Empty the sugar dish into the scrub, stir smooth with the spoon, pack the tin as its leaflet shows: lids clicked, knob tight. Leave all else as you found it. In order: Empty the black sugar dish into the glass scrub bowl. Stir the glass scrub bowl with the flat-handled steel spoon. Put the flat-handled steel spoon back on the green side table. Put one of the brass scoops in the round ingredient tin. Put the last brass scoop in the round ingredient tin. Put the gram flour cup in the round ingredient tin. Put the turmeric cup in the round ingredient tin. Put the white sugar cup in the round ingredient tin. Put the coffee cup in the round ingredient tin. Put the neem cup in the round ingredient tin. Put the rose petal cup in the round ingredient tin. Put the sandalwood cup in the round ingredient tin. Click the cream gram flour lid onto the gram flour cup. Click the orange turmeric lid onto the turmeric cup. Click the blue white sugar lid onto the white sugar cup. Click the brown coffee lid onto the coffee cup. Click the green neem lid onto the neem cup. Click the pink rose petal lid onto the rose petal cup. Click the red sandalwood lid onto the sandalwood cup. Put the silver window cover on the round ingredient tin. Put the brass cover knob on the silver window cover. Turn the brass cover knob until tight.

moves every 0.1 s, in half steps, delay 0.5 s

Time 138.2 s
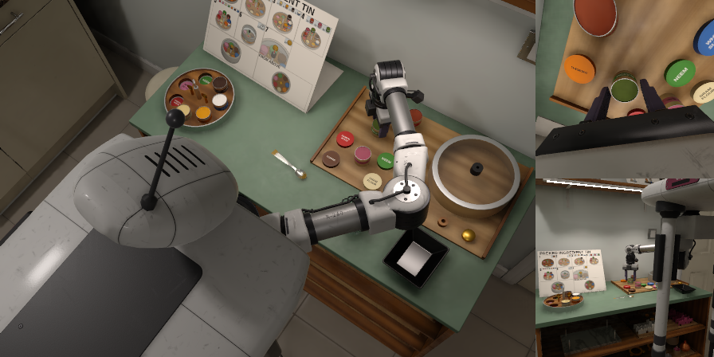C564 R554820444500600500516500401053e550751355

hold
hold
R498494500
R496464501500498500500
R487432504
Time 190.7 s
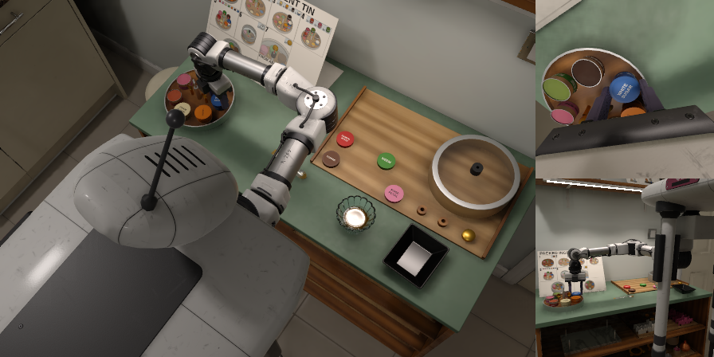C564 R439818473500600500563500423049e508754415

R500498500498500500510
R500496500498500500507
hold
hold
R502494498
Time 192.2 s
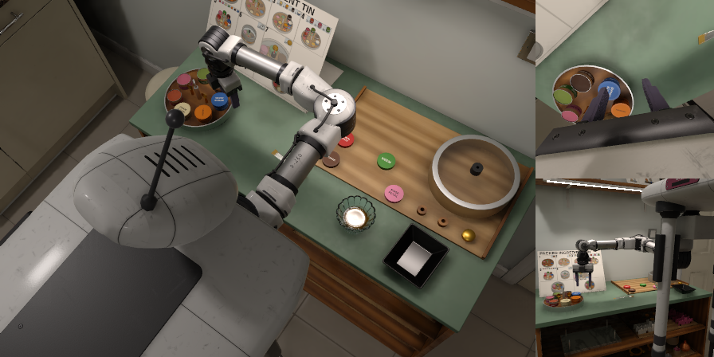C564 R451806465500600500549500413059e518748409

R591500445498540500500
R591502445498540500500
R591506445500540500500
R592510443500540500500
R590516443500540500500
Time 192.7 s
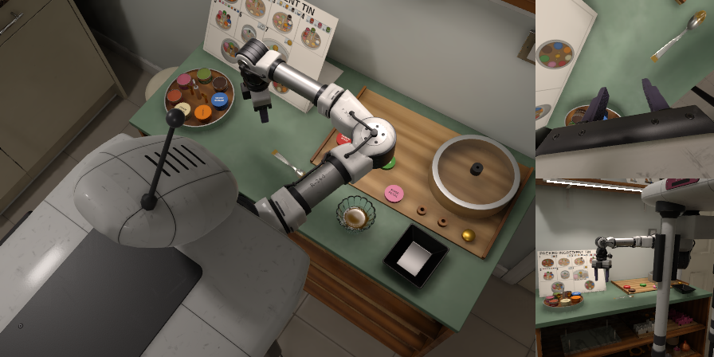C564 R475803450500600501514501401059e536746388

R589524445498538500500
R587540447498538500500
R578554451500534500500
R556562466500524500500e507538444
R531562481500514500500
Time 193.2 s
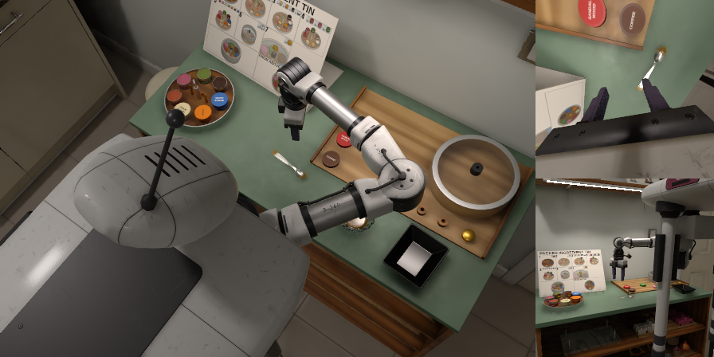C564 R499805435500600501478500403059e548745362

R513542492
R505516497500502500500
hold
hold
R500512500
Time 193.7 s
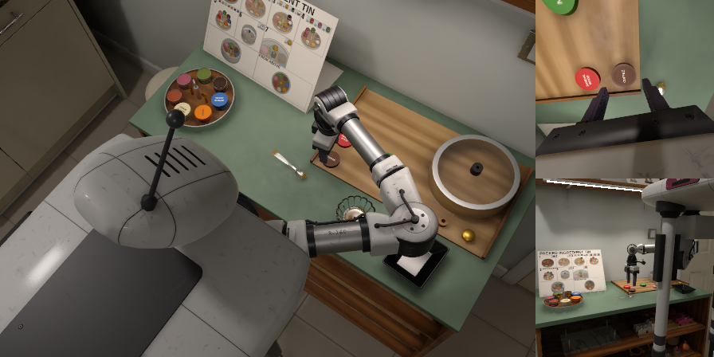C564 R518817423499600500451500413059e552751340

R500526500498500498500
R500530500
R500526502
R498516500
R500506500
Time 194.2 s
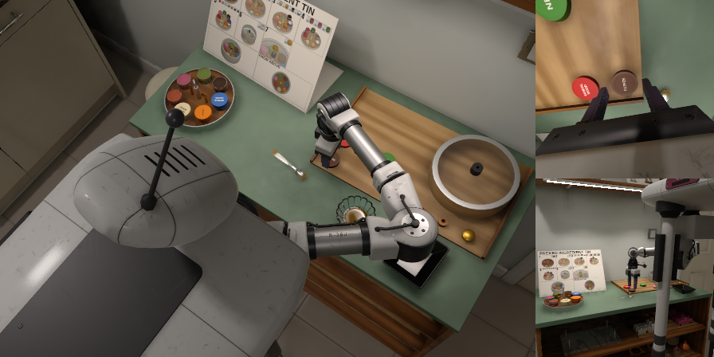C564 R519821423499600500449500414059e552754339

hold
R500500500500500500478
hold
hold
hold
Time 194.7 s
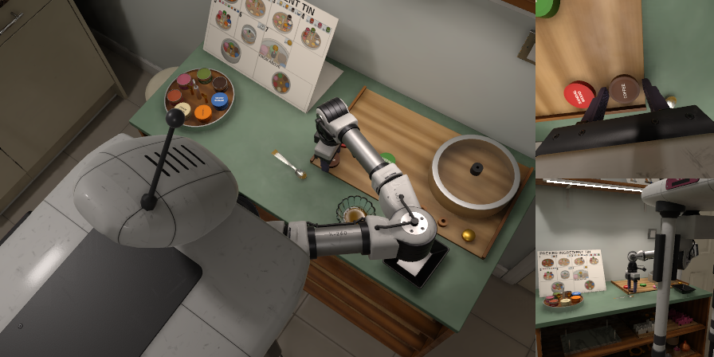C564 R519827423500600499449500414059e552756340

hold
hold
R500494500
R500466502
R495434505
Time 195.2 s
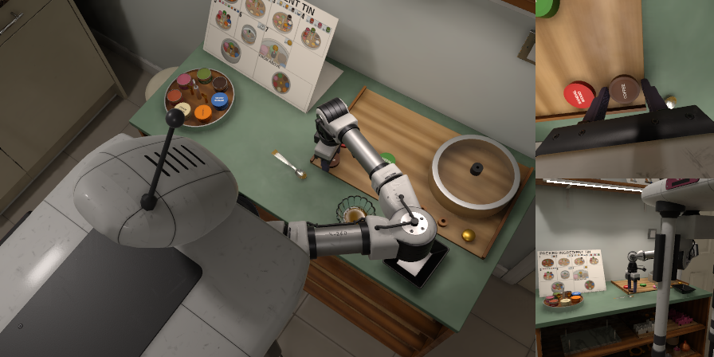C564 R519827423500600499449500414050e552757340

R479414517500502500500
R459416532500504500500
R438444551500504500500
R424474563500504500500
R415494568500504500500
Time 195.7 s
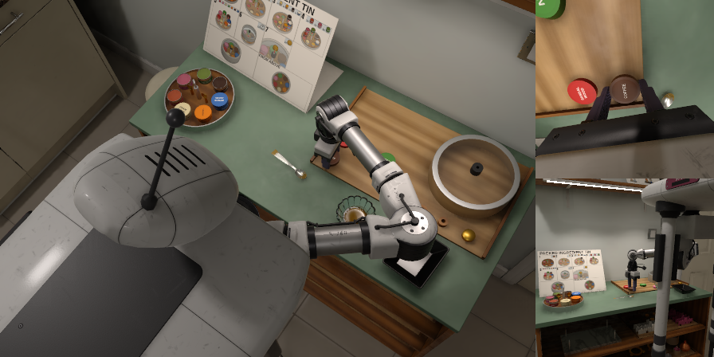C564 R519823423500600500449500414049e552755340

R412500570500506500500
R414500570500506500500
R414500570502506500500
R414500570502506500500
R412502570e447512595
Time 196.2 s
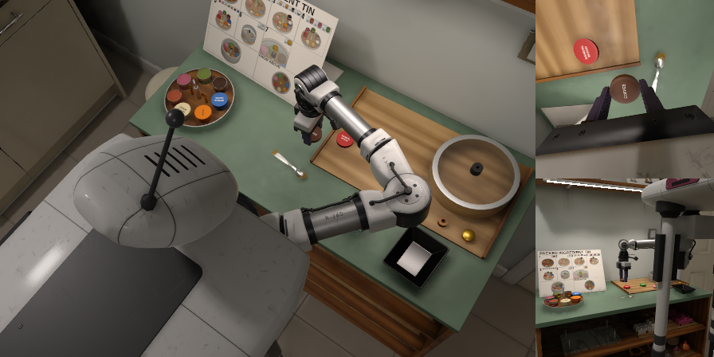C564 R504808435501600500447500415049e550746354

R412500570500504500500e442508590
R412500570500506500500e434504587
R414500570502506500500
R414502570502506500500
R414502570502506500500
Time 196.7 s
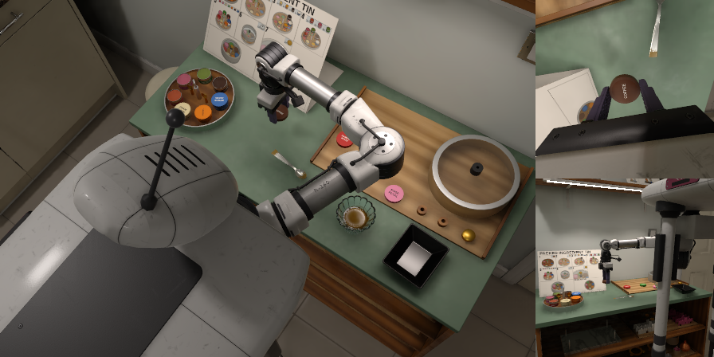C564 R482808453501600499442500418049e540745381

R412500570
R415502568502504500500
R419504565502506500500
R440514549
R463522533
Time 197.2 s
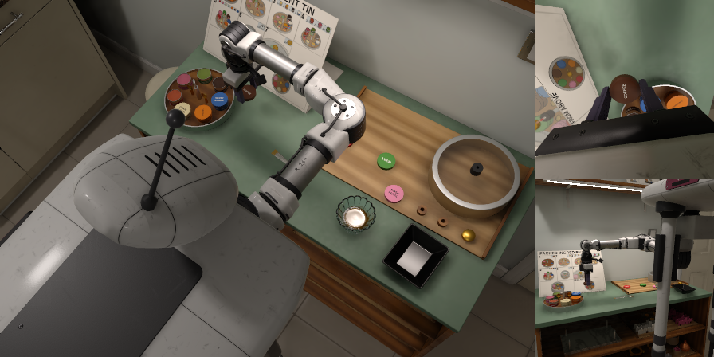C564 R459808472500600499438499421049e522747404

R483518516
hold
hold
hold
R502514500
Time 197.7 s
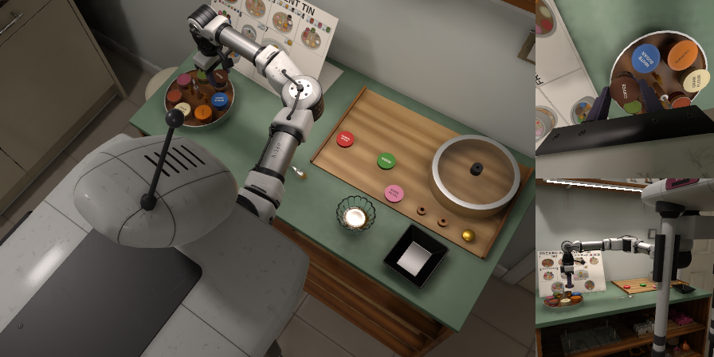C564 R439809487500600500435500424049e500748419

R502528500
R500534500
R500530500
R500526498
R500524498
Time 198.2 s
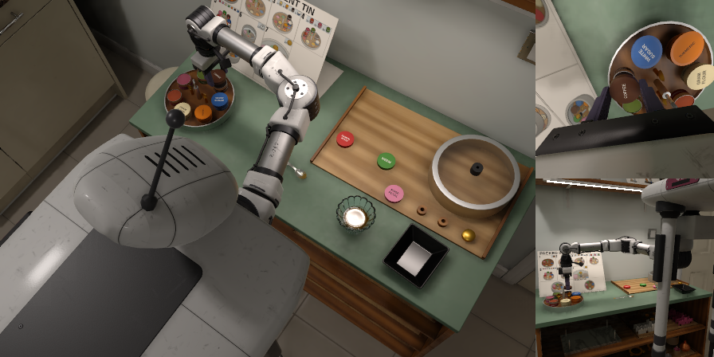C564 R438811488500600500435500424049e498750421

R500516500
hold
hold
R500506500
R500500500498500500510
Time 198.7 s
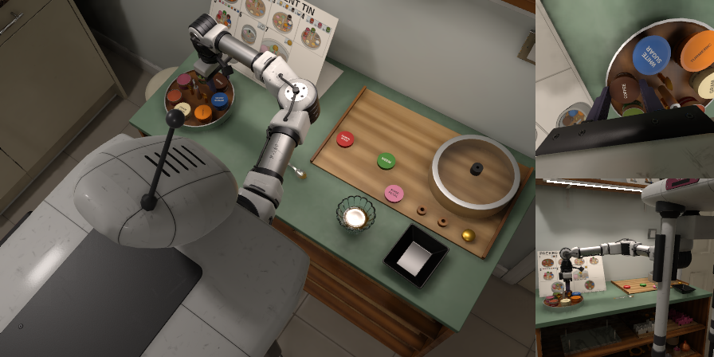C564 R438818488500600500435500424049e498753421

R500498500498500500507
hold
hold
hold
hold
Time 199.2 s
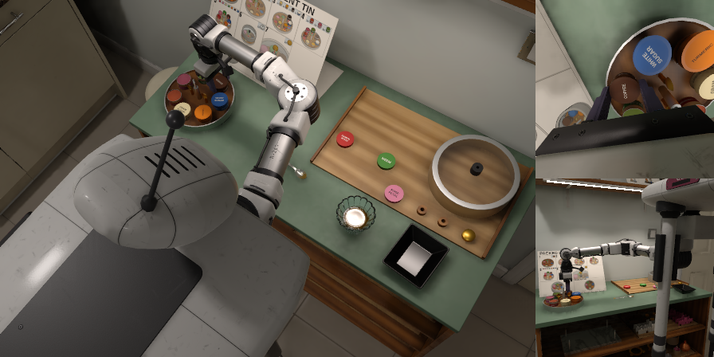C564 R438819488500600500435500424049e498754421

R500494498
R507468497
R519440493500502500503
R549434481
R578446469
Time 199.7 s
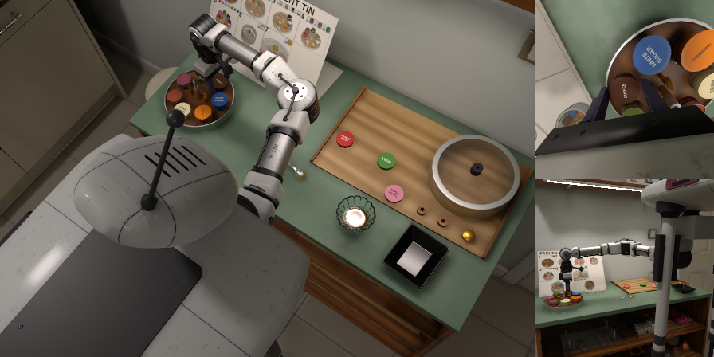C564 R438818488500600500435500424056e497753421

R595464464
R599478461
R601488459
R603494459
R601498459e569502436
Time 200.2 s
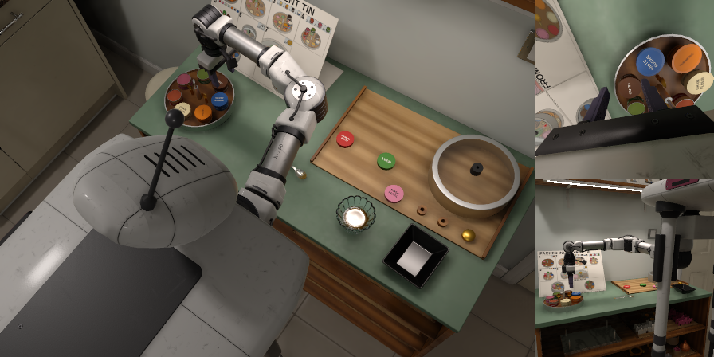C564 R445807485500600500435500424056e502748418

R602500457e565506433
R600500455e559504432
R600500453e556502428
R599500450
R597500448
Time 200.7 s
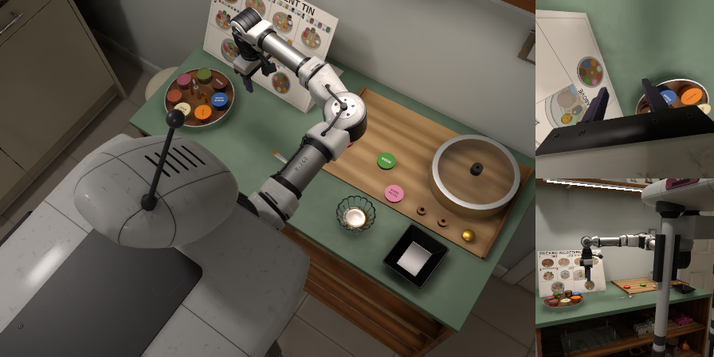C564 R471803475500600500435500424059e523744404

R595500446
R594500444
R592500441
R590500439
R589500437
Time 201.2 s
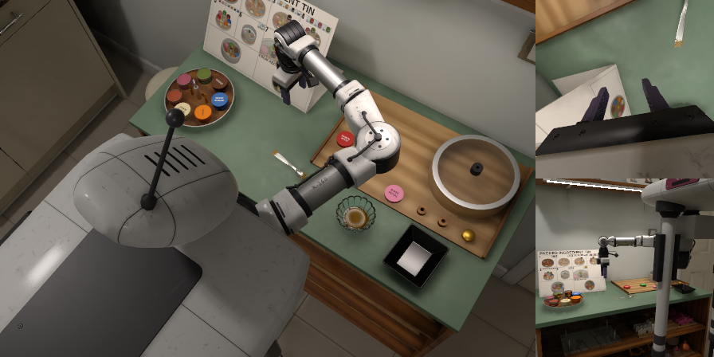C564 R498803462500600500435500424059e538745385

R589500435
R587502432
R587508432
R585516434e508520424
R583526436e504526432
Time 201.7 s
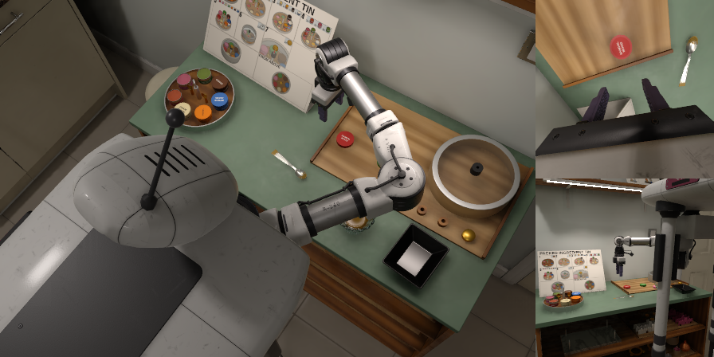C564 R522803447500600500435500424059e548745363

R574544441e501526438
R564560449
R542570466
R523566481
R509542493
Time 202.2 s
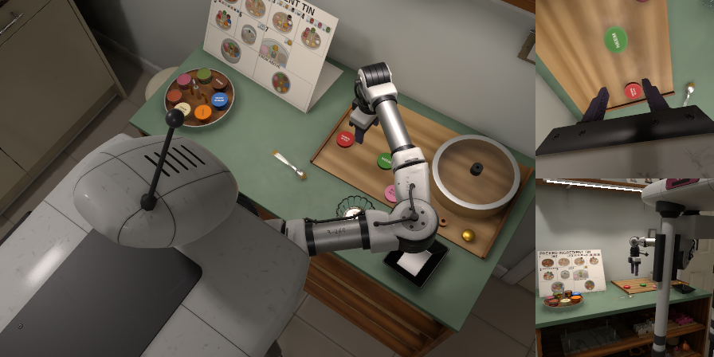C564 R545805429500600500435500424059e552747341

hold
hold
hold
hold
R498522502
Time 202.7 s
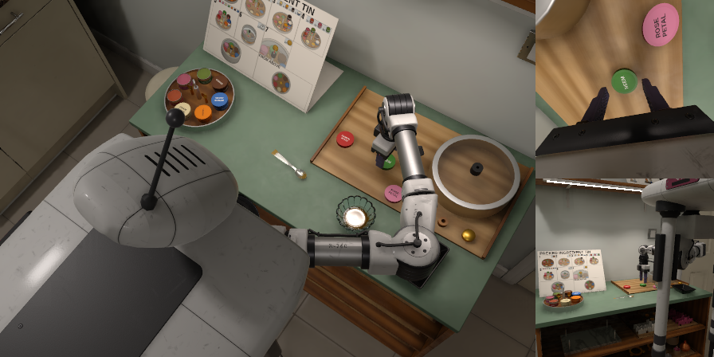C564 R557821419500600500435500424059e552755329

R498538502500498502478
R498532500
hold
hold
R500500500
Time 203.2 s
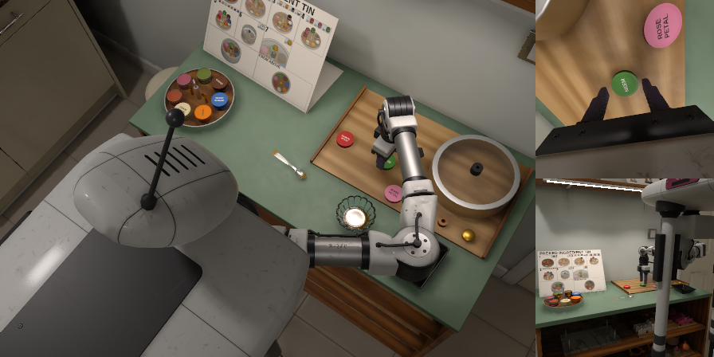C564 R557822419501600500435500424059e552756329

hold
R500496502
R491468507
R475438516
R447432530
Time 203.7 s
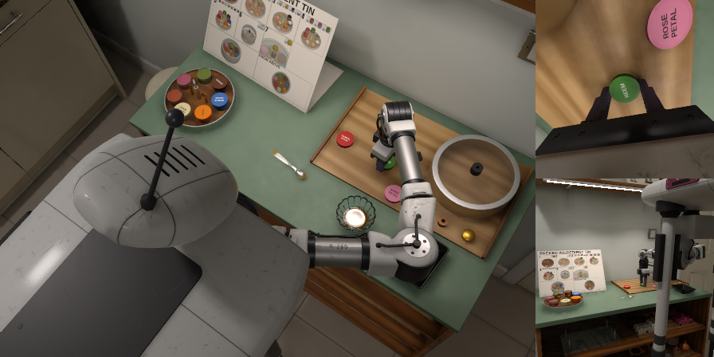C564 R557827419500600500435500424049e552758330

R424444545
R409460553500500500500
R404470556
R402480556
R402484558e492500578
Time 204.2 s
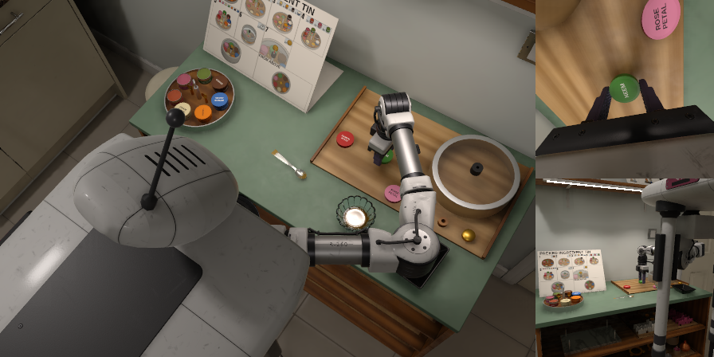C564 R553818421500600500435500424049e552755331

R400488559e488500581
R400492559
R400494558
R402494560
R402496560
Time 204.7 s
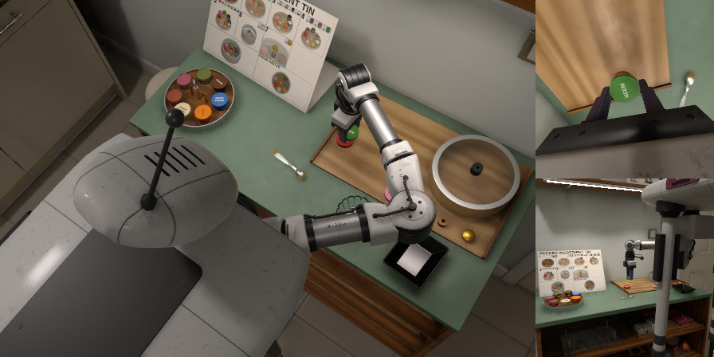C564 R529810436500600500435500424049e551749347

R400498558
R400500558
R400502559
R400500559
R400500558
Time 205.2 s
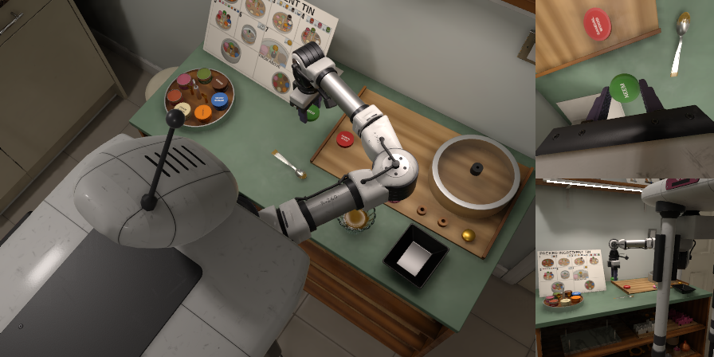C564 R503807452500600499435499424049e546748370

R402500558
R402502560
R400502559502500498500
R400502559
R400502559
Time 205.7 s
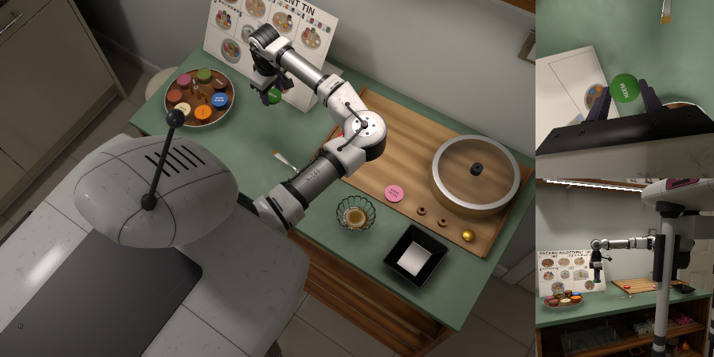C564 R476807467500600499435499424049e532747393

R402502560
R402504560
R406506556
R425514543
R451518531
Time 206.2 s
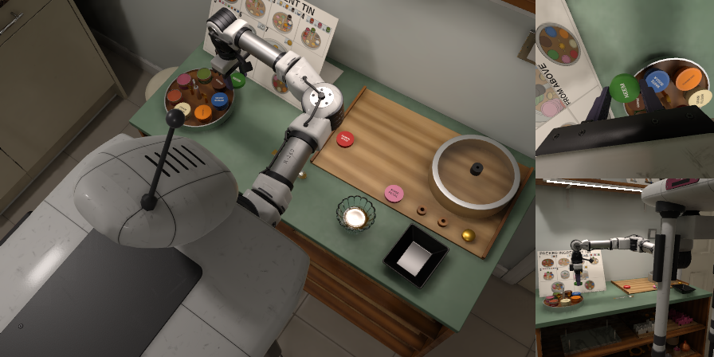C564 R450808483500600500435500424049e511748413

R477514517
hold
hold
hold
hold
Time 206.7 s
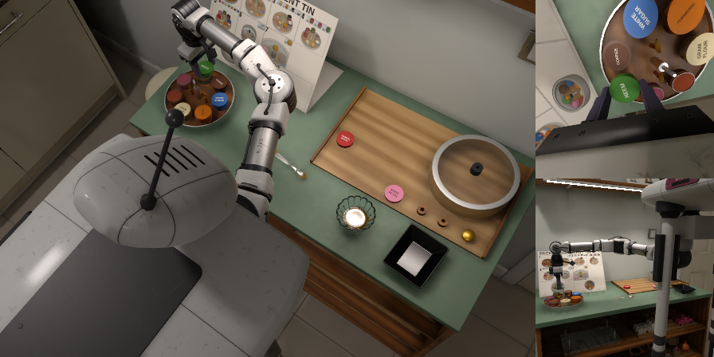C564 R427810496500600500435500424049e484750425

R500514500
R498528500
R498534500
R500530500
R500528500
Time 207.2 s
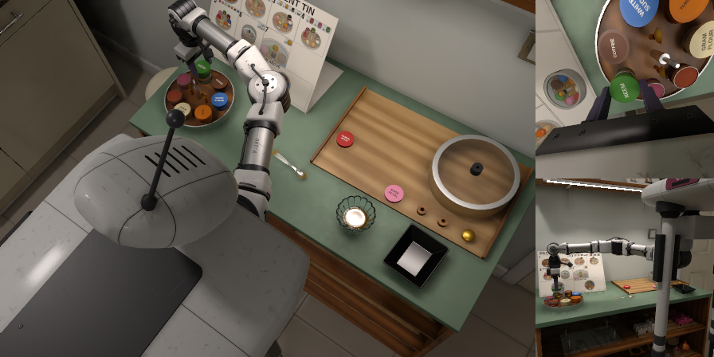C564 R425811498500600500435500424049e481751426

R500524500
R500516500
R500516500
hold
hold
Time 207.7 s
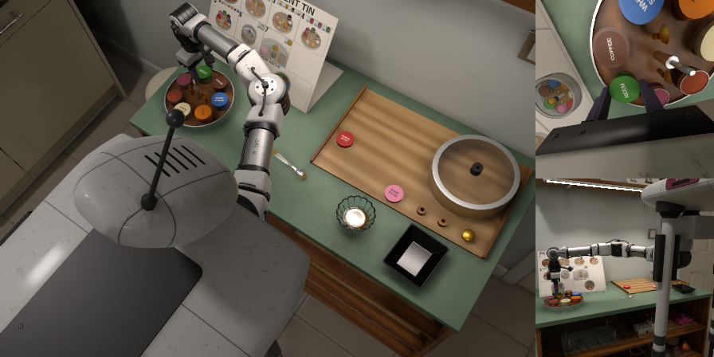C564 R425818498500600500435500424049e480754426

R500506500
R500498500498500500510
R500498500498500500507
hold
R500498498
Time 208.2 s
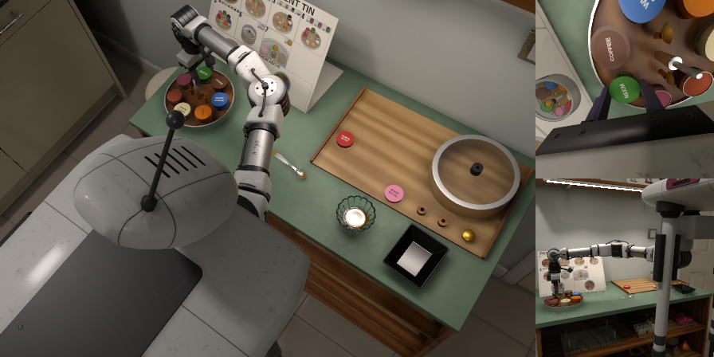C564 R425819498500600501435500424049e480755426

hold
hold
R502494500
R509466495500502500500
R522438487500506500503
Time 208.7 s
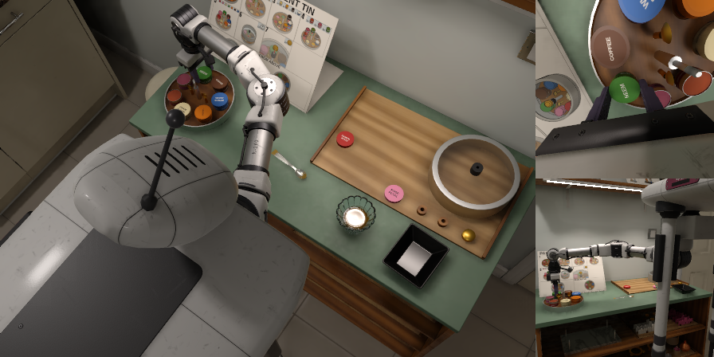C564 R425819498500600500435500424055e480755427

R551434471500512500500e566468480
R578450455500518500500e594480470
R593468446500522500500e608484458
R598478442500524500500
R598488440500524500500
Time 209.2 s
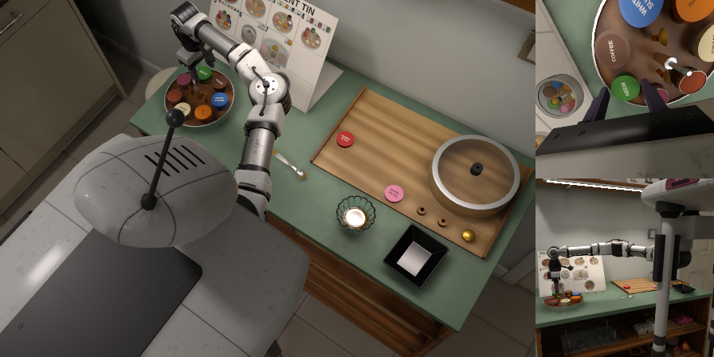C564 R426814497500600500434500425056e481753426

R598494440498524502500
R598498440498524502500
R600498441498524500500
R599500438498524500500
R597500438498524500500
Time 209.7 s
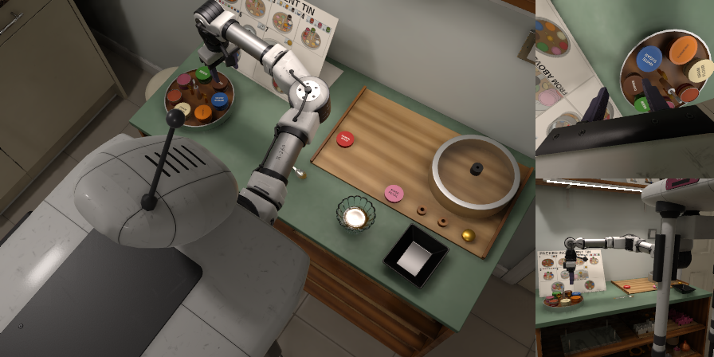C564 R448803485500600501422501437059e504747417

R597500436500524500500
R595500436500522500500
R593500433498524500500
R591500433498524500500
R590500431498524500500e545504404
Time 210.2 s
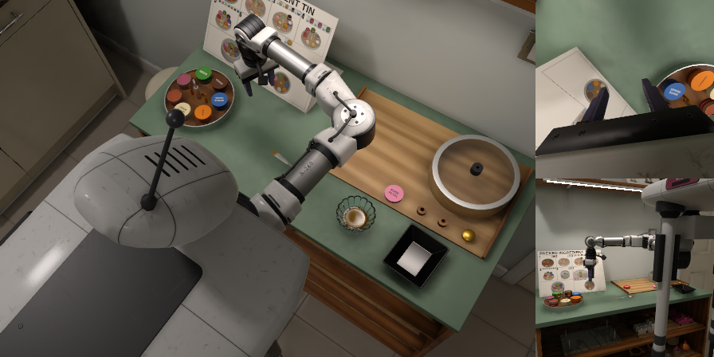C564 R473803469500600500410500456059e527745399

R590500429500524500500
R588500427500524500500
R588500427498522500500
R586500426498522500500
R585500424500524500500
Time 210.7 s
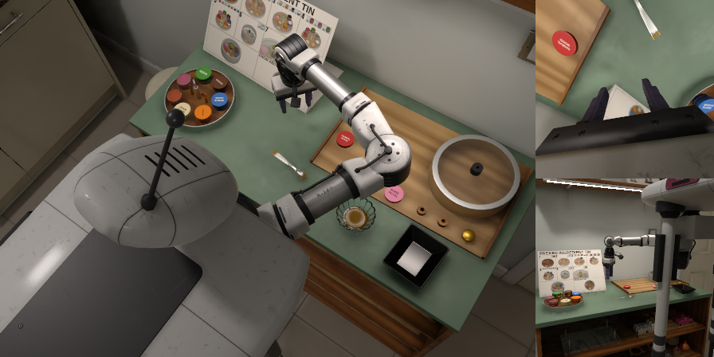C564 R498803451500600500403500476059e543744376

R583500422500524500500
R583502422498524500500
R581504421498524500500e494508404
R581510421500524500500
R581516423500522500500
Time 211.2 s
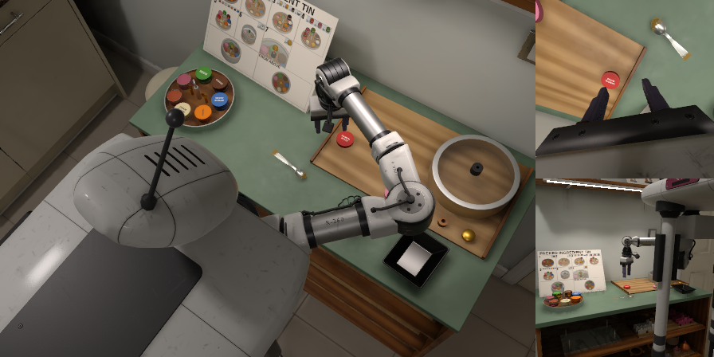C564 R521803431500600500400500497059e551744349

R580524425498522500500
R574542428498522500500
R567558435500520500500
R545566454500514500500
R526564476
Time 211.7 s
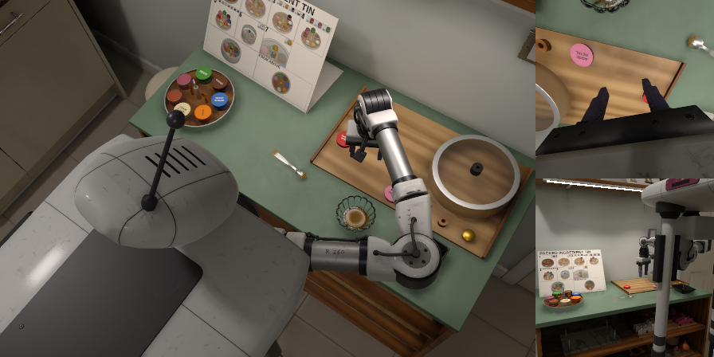C564 R543804410500600501402500519059e550746323

R509542491
hold
hold
R500500500500502500500
hold
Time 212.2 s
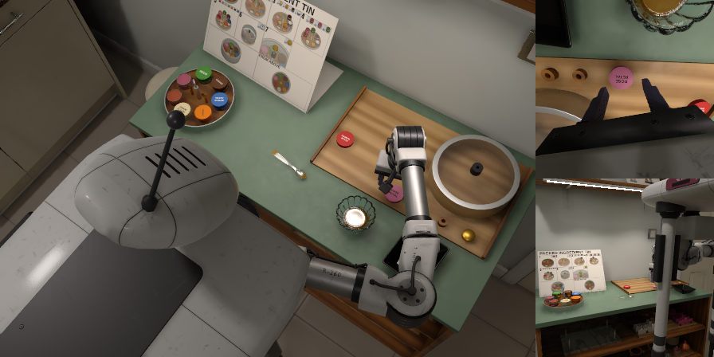C564 R559817395499600500406499534059e546751306

hold
R500512500
R500522498500498498500
R500528500
R500524500
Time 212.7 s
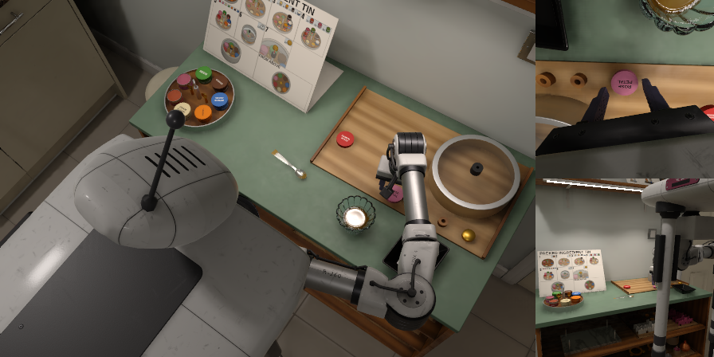C564 R560821394499600500406500535059e546754305

R500516500
hold
hold
R500498500500500500478
hold
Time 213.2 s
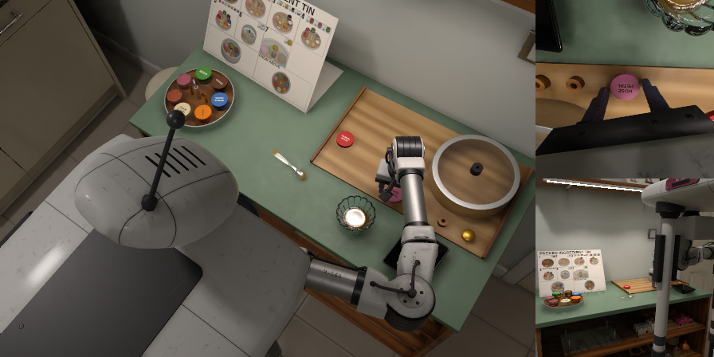C564 R560826394500600500406500534059e546755305

R500500500
hold
hold
hold
R498494502
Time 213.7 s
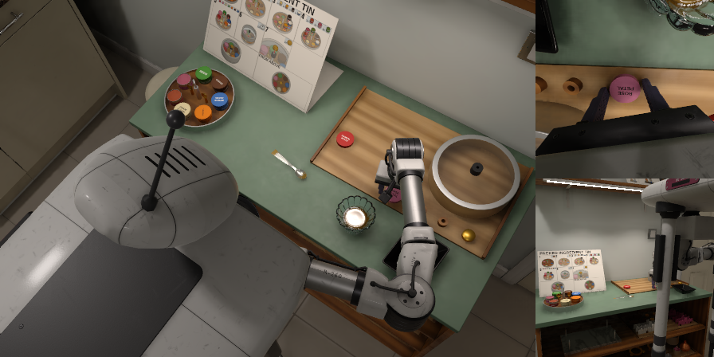C564 R560827394500600500406500534059e546756305

R497464504e502490500
R495432509
R482414526
R464416547
R452430565
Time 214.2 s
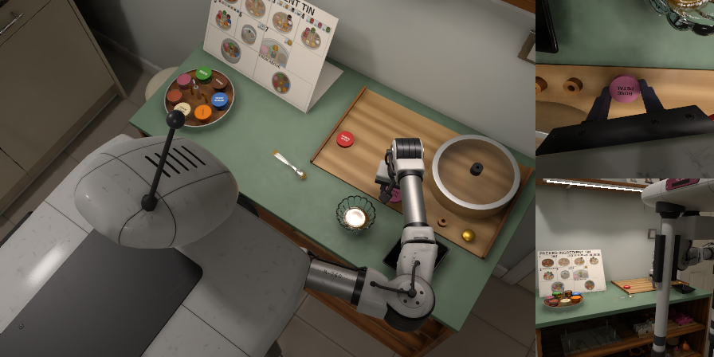C564 R560827394500600500406500534049e546756305

R444446576
R439462584
R434474587
R434484589500502500500
R434490589
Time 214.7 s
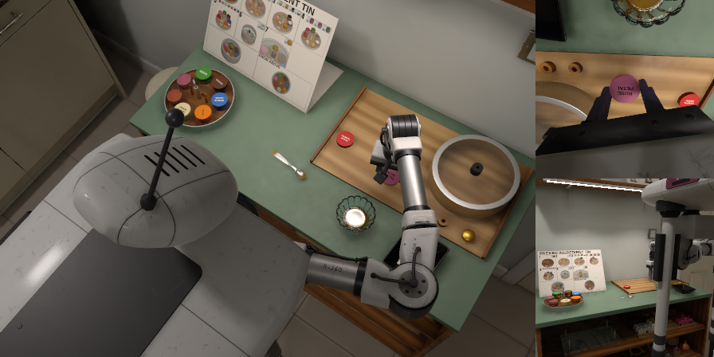C564 R554809401500600500406500534049e547749309

R434494589
R432498589
R428500588
R424500585
R423500581
